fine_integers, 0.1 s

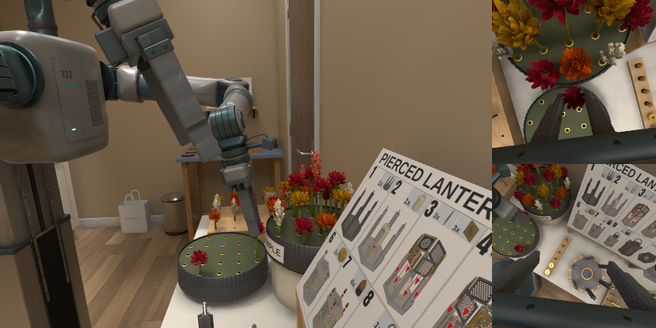R 515 -391 417, 34 16 -93, 43 -90 0, 128. L 573 -104 159, 21 -1 -98, -6 -100 0, 38. Base. Camera 613 -779 475, -8 97 -23, 100 7 -5
51475,-39063,41725,-29268,-6668,-5758,12800,57303,-10450,15936,31152,-873,3260,3831,0,0,0

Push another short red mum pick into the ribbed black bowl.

51469,-39063,41726,-29270,-6673,-5772,12800,57336,-10429,13228,31141,-882,3290,3228,13,10,4
